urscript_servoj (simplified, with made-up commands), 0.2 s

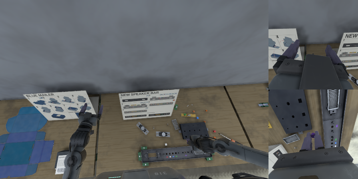R joints -33 83 -43 116 -17 -31 3, 95 -425 90, -1 0 -100, -100 0 1, 14. L joints -45 12 0 138 0 -30 0, 370 252 312, 89 -6 -46, -15 -98 -15, 94. Torso joints 637. Base. Head -4 68. Camera 217 -4 945, 37 -3 -93, -7 -100 0
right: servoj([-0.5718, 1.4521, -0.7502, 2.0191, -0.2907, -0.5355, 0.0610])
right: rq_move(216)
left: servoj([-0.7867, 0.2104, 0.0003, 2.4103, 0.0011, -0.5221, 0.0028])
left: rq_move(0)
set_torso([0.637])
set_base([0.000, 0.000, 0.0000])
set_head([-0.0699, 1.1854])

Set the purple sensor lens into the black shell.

right: servoj([-0.5855, 1.4371, -0.7641, 2.0417, -0.2621, -0.5718, 0.0428])
right: rq_move(227)
set_base([0.000, 0.000, 0.0001])
